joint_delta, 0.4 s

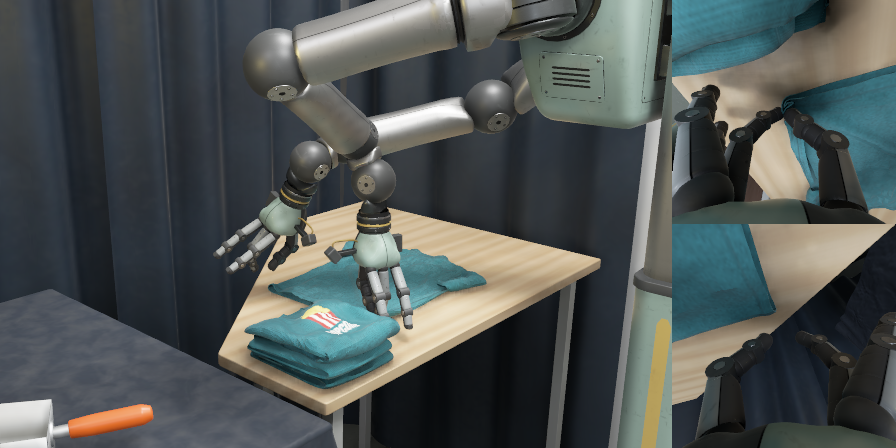R joints 46 -16 -57 40 -26 -57 0, 631 180 808, 40 13 -91, 9 98 18, 26, tips 0 -23 145, 23 101 130, 0 21 147, -23 102 129. L joints 73 35 -116 109 -60 -22 -42, 367 168 782, -5 0 -100, 92 -39 -4, 0, tips 0 10 145, 23 -78 146, 0 -7 149, -23 -77 145. Torso joints 815. Base. Camera -479 1261 1353, 62 -73 -29, -76 -65 1

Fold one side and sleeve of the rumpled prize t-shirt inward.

R461527556608481404590499t500500500i500502499m500500500r500500501 L479580526504561547510500t500486494i500501500m500524487r500500500 T499 B500500500
